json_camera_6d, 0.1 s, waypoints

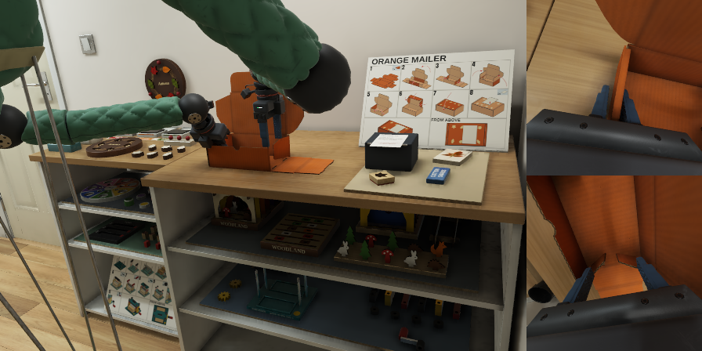R 26 -110 1284, 11 93 35, 44 -36 82, 76. L -133 -79 1393, 33 54 77, 89 10 -45, 20. Base. Camera 400, -9 -94 -33
{"right": {"position": [0.026, -0.110, 1.284], "rotation": [-0.891, -0.069, 0.450, 0.442, -0.361, 0.821], "gripper": 0.076}, "left": {"position": [-0.133, -0.079, 1.393], "rotation": [0.320, -0.835, 0.448, 0.889, 0.101, -0.446], "gripper": 0.020}, "base": [0.000, 0.000, 0.000]}

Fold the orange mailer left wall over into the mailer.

{"right": {"position": [0.028, -0.100, 1.286], "rotation": [-0.890, -0.067, 0.451, 0.445, -0.350, 0.825], "gripper": 0.077}, "left": {"position": [-0.134, -0.073, 1.398], "rotation": [0.338, -0.836, 0.433, 0.894, 0.142, -0.426], "gripper": 0.022}, "base": [0.000, 0.000, 0.000]}
